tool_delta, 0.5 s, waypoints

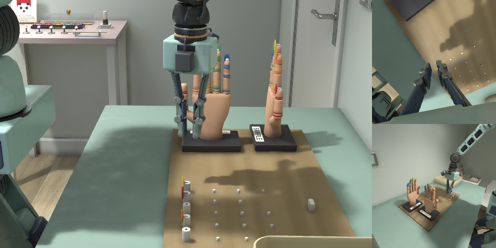R 9 411 1076, 0 100 0, 96 0 -28, 17. Base. Camera 546, 0 35 94, 100 0 0

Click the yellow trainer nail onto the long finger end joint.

R452500559500501468500 B500500500
